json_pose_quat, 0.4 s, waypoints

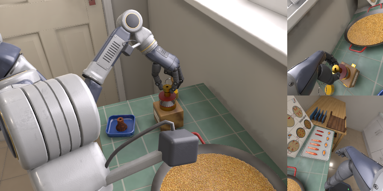R 459 -256 279, 25 18 -95, -2 -98 -19, 96, tips 15 -12 123, 21 106 124, 4 106 125, -13 107 122, -28 104 102. L 536 349 153, -1 0 -100, -94 33 0, 20, tips 15 -29 124, 24 -65 125, 5 -64 124, -10 -43 56, -22 -42 51. Base. Camera 481 -351 633, -3 81 -58, 100 -3 -8
{"right": {"position": [0.459, -0.256, 0.279], "rotation": [0.094, -0.987, 0.021, -0.127], "gripper": 0.096, "thumb": [0.015, -0.012, 0.123], "index": [0.021, 0.106, 0.124], "middle": [0.004, 0.106, 0.125], "ring": [-0.013, 0.107, 0.122], "little": [-0.028, 0.104, 0.102]}, "left": {"position": [0.536, 0.349, 0.153], "rotation": [0.003, 0.579, -0.815, -0.001], "gripper": 0.020, "thumb": [0.015, -0.029, 0.124], "index": [0.024, -0.065, 0.125], "middle": [0.005, -0.064, 0.124], "ring": [-0.010, -0.043, 0.056], "little": [-0.022, -0.042, 0.051]}, "base": [0.000, 0.000, 0.000]}

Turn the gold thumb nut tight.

{"right": {"position": [0.459, -0.257, 0.279], "rotation": [0.095, -0.987, 0.021, -0.128]}, "left": {"position": [0.536, 0.350, 0.154], "rotation": [0.001, 0.248, -0.969, 0.001], "gripper": 0.005, "thumb": [0.018, -0.049, 0.117], "index": [0.022, -0.052, 0.121], "middle": [0.006, -0.055, 0.121]}, "base": [0.000, 0.000, 0.001]}
